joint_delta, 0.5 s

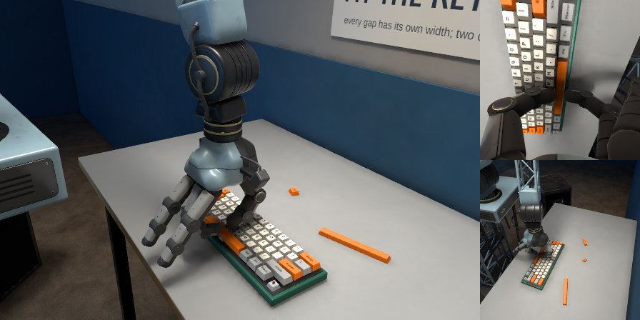R joints 8 29 -22 144 52 14 107, 400 -176 36, 0 0 -100, -100 9 0, 13, tips 0 -19 157, 30 124 157, 0 17 159, -30 124 157. Torso joints 560. Camera 46 -631 437, 59 69 -42, 76 -65 1

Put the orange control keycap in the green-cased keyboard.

R437478481443315561365507t500497501i500500499m500504501r500500500 T501
